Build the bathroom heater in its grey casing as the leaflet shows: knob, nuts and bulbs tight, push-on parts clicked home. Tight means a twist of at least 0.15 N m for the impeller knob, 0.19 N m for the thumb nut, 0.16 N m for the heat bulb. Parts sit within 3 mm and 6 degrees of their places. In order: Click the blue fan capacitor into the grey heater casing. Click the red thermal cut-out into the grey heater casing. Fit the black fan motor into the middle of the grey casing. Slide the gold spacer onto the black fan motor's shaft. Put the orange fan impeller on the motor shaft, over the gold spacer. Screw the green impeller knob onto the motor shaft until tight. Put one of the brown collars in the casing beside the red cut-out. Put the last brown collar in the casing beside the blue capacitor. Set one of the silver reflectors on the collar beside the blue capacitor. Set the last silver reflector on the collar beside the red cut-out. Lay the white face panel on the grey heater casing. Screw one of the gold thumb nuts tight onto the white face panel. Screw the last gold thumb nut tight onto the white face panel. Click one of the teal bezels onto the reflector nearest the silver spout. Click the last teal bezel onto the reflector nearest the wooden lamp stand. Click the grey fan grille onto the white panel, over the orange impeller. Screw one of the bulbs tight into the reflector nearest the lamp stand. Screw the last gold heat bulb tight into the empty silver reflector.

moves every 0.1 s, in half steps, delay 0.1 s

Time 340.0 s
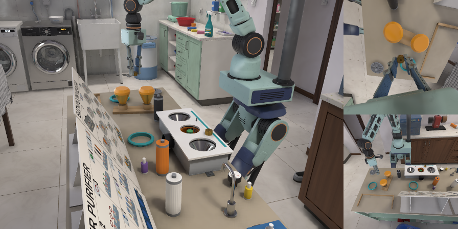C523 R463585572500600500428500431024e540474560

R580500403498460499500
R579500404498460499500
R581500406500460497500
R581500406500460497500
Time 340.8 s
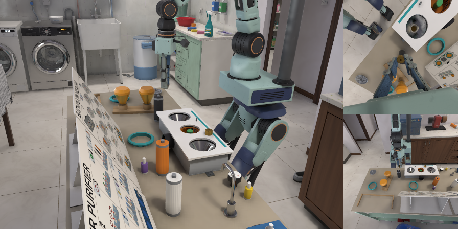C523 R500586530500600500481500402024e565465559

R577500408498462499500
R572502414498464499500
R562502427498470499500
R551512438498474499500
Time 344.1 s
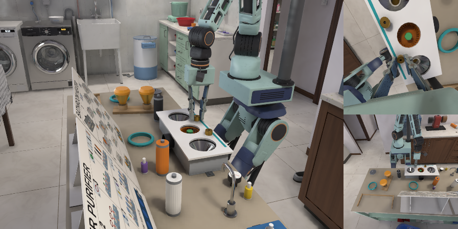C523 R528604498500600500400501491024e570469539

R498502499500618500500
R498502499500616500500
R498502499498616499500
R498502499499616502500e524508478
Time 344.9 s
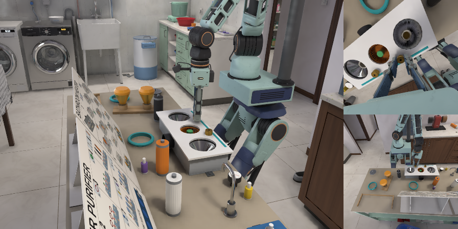C523 R528604498501600500511499599024e579471531

R498502499499616502500
R498502499500618500500
R500502500500618500500
R500502500500616500500e540526463
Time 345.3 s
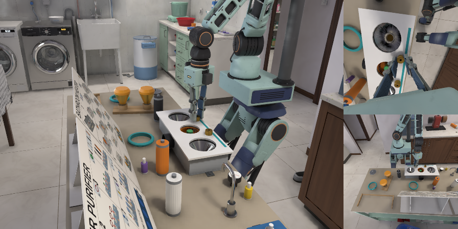C523 R528604498501600500589499546023e587475523

R500502500500618500500
R500502500502610501500
R500502500502568501500
R500502500500524500500
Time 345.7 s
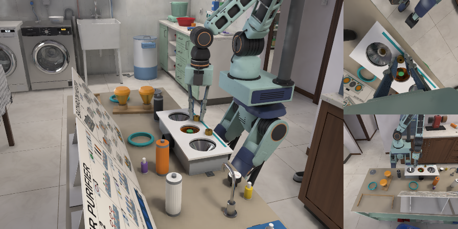C523 R528604498501600500597500475023e594481516

hold
hold
R500502500500500500510
R500502500500500500507
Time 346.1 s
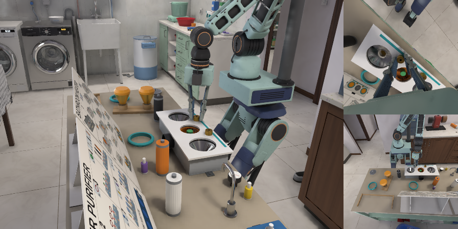C523 R528604498501600500596499473023e594481516

hold
hold
R500500500500474500500
R500500500500428500500
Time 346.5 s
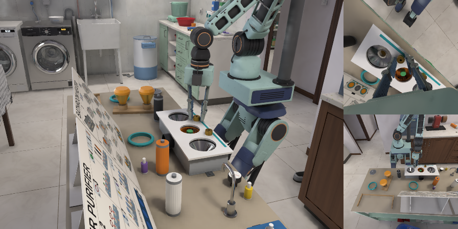C523 R528605498501600500597499475031e594481516

R500498500500398500500
R500498500500388500500e469476532
R500500500500390500500
R500500500500388500500
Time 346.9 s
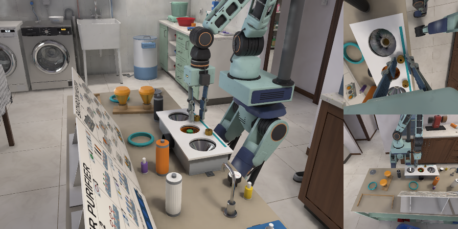C523 R528605498501600500587499549031e588476522

R498500499500386500500
R500500500500390500500
R500500500500390500500
R500500500500390500500e479490522
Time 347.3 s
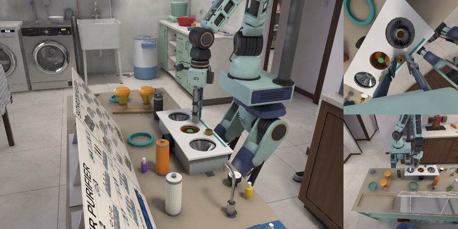C523 R528605498501600500521500598031e581472529

R500500500500388500500
R500500500500390500500
R499500502500388500500
R500500500500388500500
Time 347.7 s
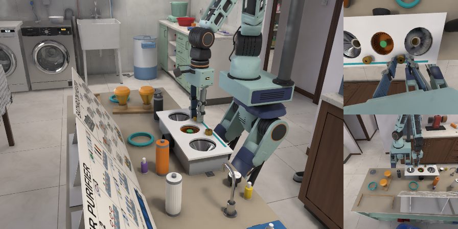C523 R528605498501600500440500580031e575471533

R500500500500388500500e485496514
R500500500500386500500
R500500500500386500500
R500500500500390500500
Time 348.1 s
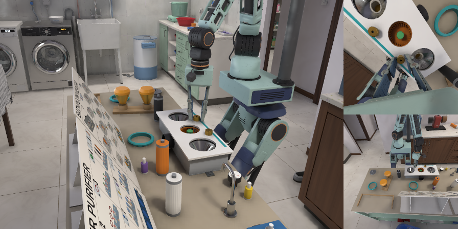C523 R528605498501600500400501506031e571470537

R500500500500388500500
R500500500500388500500
R500500500500388500500e490498510
R500500500499390502500
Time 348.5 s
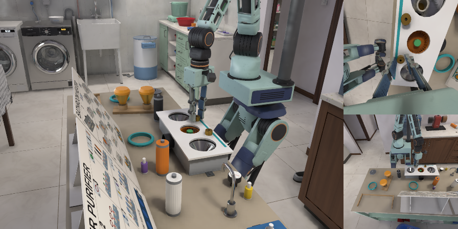C523 R528605498501600500430501428031e567469540

R500500500499414502500
R500500500500460500500
R500500500500490500481
hold
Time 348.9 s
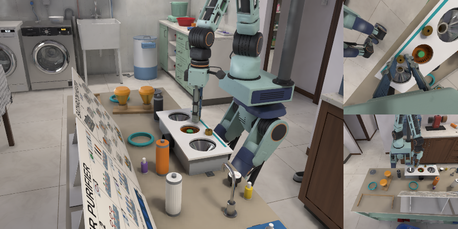C523 R528605498500600500473500404031e565469542

hold
hold
hold
hold
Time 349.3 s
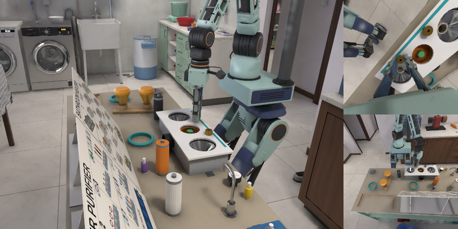C523 R528605498500600500473500404024e565469542

R500500500500526500500
R500500500500572500500
R501500498500602500500
R500500497500610500500
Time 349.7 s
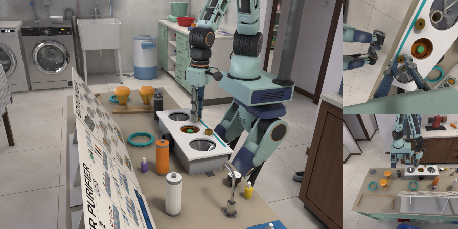C523 R528605498500600500441500419023e566469541

R500500497498610499500e518502483
R500500497498612499500
R500498497500612500500
R499500502500612500500
